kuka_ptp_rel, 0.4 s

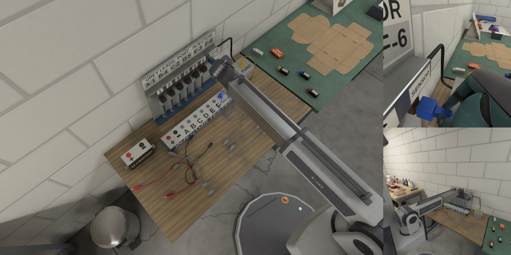R joints -6 88 291 -41 -62 109, 947 -8 1002, 51 9 -86, 16 -99 0, 0, tips 15 41 121, 16 63 122, 7 33 70, -8 29 64, -17 31 57. Torso joints 696. Base. Camera 305 491 1949, 38 -20 -90, -50 -87 -2

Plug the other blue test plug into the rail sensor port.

PTP_REL {A1 -0.01, A2 -0.01, A3 1.3, A4 0.00, A5 -0.01, A6 0.01}
GRIP(0.6)
SET_thumb({thumb_x -1.9, thumb_y 2.3, thumb_z -3.0})
